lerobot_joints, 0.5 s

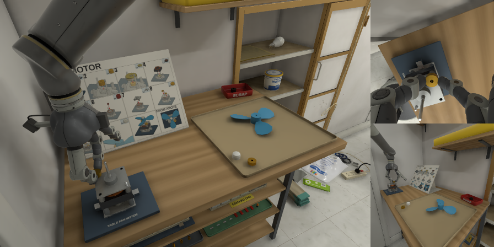R joints -46 72 -1 51 -17 67 49, 574 521 112, 0 0 -100, 93 -38 0, 20, tips 0 -23 175, 30 115 165, 0 20 177, -30 118 163. Torso joints 903. Base. Camera 117 463 488, 78 -32 -55, -41 -91 -5
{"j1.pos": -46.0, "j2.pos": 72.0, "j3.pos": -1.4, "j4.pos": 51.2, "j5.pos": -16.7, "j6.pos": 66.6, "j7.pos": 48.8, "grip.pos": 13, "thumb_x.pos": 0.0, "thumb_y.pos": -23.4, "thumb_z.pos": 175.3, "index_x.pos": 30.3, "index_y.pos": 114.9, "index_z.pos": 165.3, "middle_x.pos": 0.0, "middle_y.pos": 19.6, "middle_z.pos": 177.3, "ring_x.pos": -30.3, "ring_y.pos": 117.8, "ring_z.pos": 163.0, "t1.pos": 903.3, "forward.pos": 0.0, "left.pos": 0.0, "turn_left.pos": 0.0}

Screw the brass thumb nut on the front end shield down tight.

{"j1.pos": -50.3, "j2.pos": 72.6, "j3.pos": -11.5, "j4.pos": 50.9, "j5.pos": -5.3, "j6.pos": 67.6, "j7.pos": 104.4, "grip.pos": 3, "thumb_x.pos": 0.0, "thumb_y.pos": -9.4, "thumb_z.pos": 170.3, "index_x.pos": 30.3, "index_y.pos": 109.4, "index_z.pos": 169.6, "middle_x.pos": 0.0, "middle_y.pos": -0.8, "middle_z.pos": 169.3, "ring_x.pos": -30.3, "ring_y.pos": 108.6, "ring_z.pos": 169.8, "t1.pos": 903.1, "forward.pos": -0.1, "left.pos": 0.0, "turn_left.pos": 0.0}
